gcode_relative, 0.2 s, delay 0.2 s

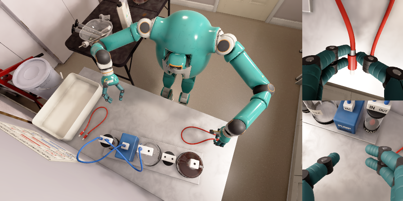R 517 -238 276, 53 28 -80, 47 -88 0, 40, tips 0 -29 146, 12 28 147, -12 28 147. L 486 374 68, 9 -6 -99, -98 -16 -8, 8, tips 0 13 145, 12 -11 146, -12 -13 147. Base. Camera 746 148 1006, -35 -24 -90, -37 92 -10

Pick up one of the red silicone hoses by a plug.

T1 G91 G1 X0.0 Y0.0 Z0.0 A0.0 B0.0 C0.0 S39.9
T2 G91 G1 X3.0 Y-25.3 Z38.9 A-3.0 B-5.6 C3.3 S0.0
